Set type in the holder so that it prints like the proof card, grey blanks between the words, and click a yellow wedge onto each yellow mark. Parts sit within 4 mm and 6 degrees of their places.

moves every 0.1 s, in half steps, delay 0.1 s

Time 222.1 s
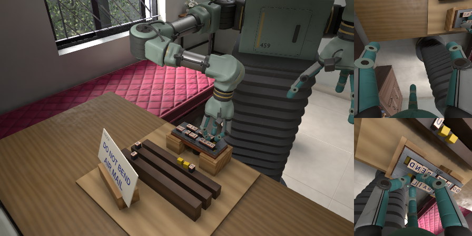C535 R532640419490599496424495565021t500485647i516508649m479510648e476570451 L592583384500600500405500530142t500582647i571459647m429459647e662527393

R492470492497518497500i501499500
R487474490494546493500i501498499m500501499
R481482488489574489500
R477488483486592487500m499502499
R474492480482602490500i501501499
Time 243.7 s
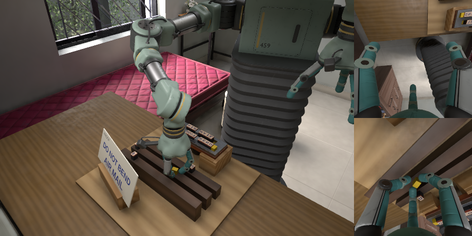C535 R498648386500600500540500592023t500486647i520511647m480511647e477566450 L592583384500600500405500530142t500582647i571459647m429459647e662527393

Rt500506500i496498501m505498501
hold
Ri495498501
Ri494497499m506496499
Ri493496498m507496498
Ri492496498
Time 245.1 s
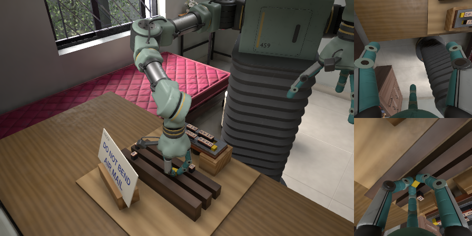C535 R499648386500600500540500592011t500492647i515507648m485506648e477566450 L592583384500600500405500530142t500582647i571459647m429459647e662527393

R525446522500472504500
R552436542502444510500
R580442562503420514500
R598456577502408516500
R607472585499402517500
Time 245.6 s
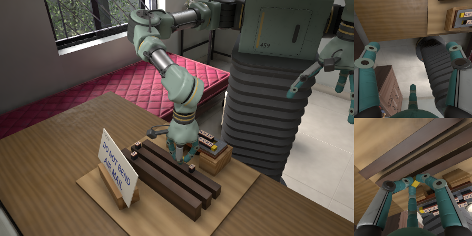C535 R506638392495600500513501599011t500492647i515507648m485506648e476558451 L592583384500600500405500530142t500582647i571459647m429459647e662527393

R608480588497400516500
R603490585496404515500
R593498577494412513500
R575508563493430510500e530484471
R554514547495446507500
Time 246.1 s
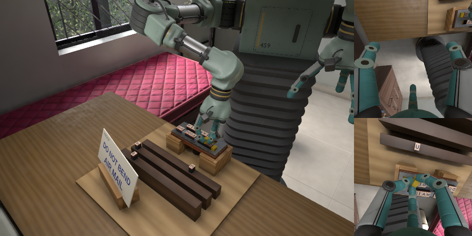C535 R528634409485598489443500582011t500492647i515507648m485506648e480550447 L592583384500600500405500530142t500582647i571459647m429459647e662527393

R531518529497468503500
R514518513
R504514506
hold
hold
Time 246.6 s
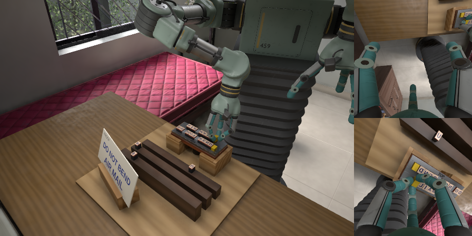C535 R535638415486598483424500565011t500492647i515507648m485506648e484550443 L592583384500600500405500530142t500582647i571459647m429459647e662527393

hold
R496500505500502500500
R492502508502502501500
R494506508
R499508506
R506506507
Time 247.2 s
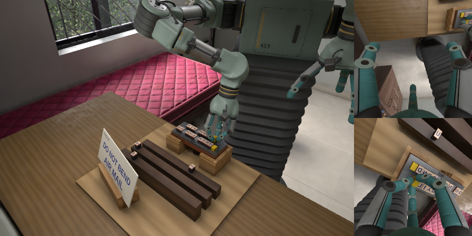C535 R534639416486598484425500566011t500492647i515507648m485506648e483551444 L592583384500600500405500530142t500582647i571459647m429459647e662527393

R508502508
R507498505507500494500
R501498503514500488500
R496498498518500484500
R496500498515500485500
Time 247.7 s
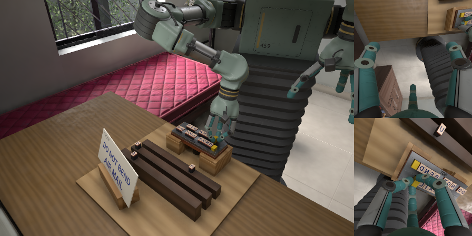C535 R535640417488599488425499566011t500492647i515507648m485506648e482552444 L592583384500600500405500530142t500582647i571459647m429459647e662527393

R496500498
R500500500500500500500
R502498501497500503500
hold
hold
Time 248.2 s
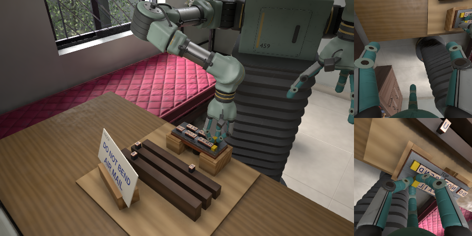C535 R535641416494600493425500566011t500492647i515507648m485506648e480553446 L592583384500600500405500530142t500582647i571459647m429459647e662527393

hold
Rt500494500i502501500m495503500
Ri504502500
Ri505503500
Rm495503500
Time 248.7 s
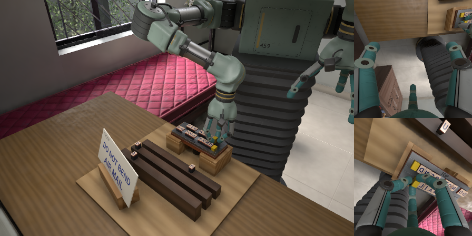C535 R535641416493600493425500566017t500488647i516507648m482508648e480553446 L592583384500600500405500530142t500582647i571459647m429459647e662527393

Ri505502501m497502500
Ri504501502m498501500
Ri500499501
Ri498498501
Ri496497500
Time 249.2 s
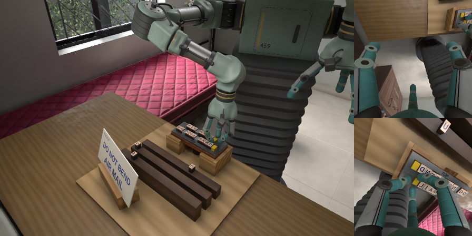C535 R535641416493600493425500566022t500486647i518508648m478510648e480553446 L592583384500600500405500530142t500582647i571459647m429459647e662527393

Ri497497500
Ri498498500
Ri500499500
Ri502501500
Ri503503500
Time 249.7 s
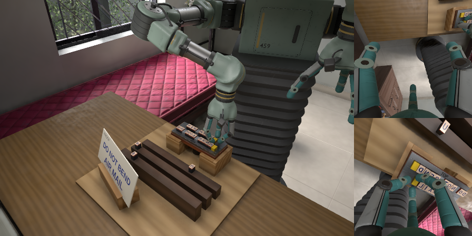C535 R535641416493600493425500566020t500486647i515506649m478510648e480553446 L592583384500600500405500530142t500582647i571459647m429459647e662527393

R500494500i504504499
R498490499i503504499
R497482497i503503500m501500500
R495480496i502501501
R495480496i500498501
